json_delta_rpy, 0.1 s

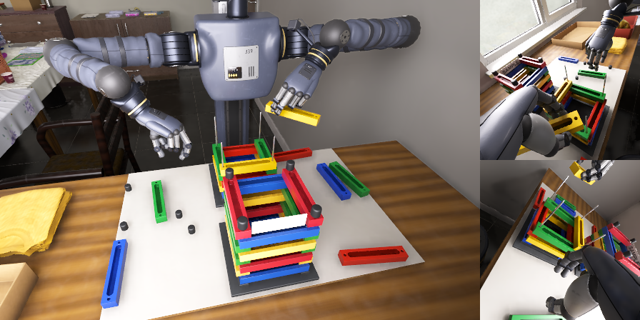R 444 -259 139, 8 -2 -100, 24 97 0, 42, tips 15 18 124, 24 75 126, 6 75 126, -10 40 66, -21 39 60. L 412 46 230, -25 -32 -91, -78 63 -1, 23, tips 15 -27 124, 23 -65 126, 6 -66 125, -10 -43 56, -22 -42 51. Base. Camera 1057 -193 564, -78 15 -61, 20 98 0

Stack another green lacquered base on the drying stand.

{"right": {"position": {"x": 7.6, "y": -10.5, "z": -12.3}, "rotation": {"roll": 0.2, "pitch": 0.9, "yaw": 4.0}}, "left": {"position": {"x": -2.7, "y": -13.9, "z": 2.9}, "rotation": {"roll": -0.1, "pitch": 0.1, "yaw": 4.0}, "grip": 0.08}}
